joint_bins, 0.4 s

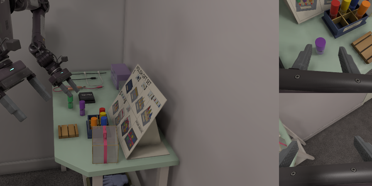R joints 42 126 -47 144 -38 -14 -48, 407 -400 368, 67 -13 -73, -19 -98 0, 110. L joints 14 81 -87 131 33 -31 -129, 342 214 123, 69 -23 -68, -31 -95 0, 52. Torso joints 845. Base. Camera 701 -1079 741, -2 91 -42, 100 5 6

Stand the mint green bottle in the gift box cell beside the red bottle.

128 128 128 128 128 128 128 255 108 161 113 120 147 176 134 120 128 128 128 128
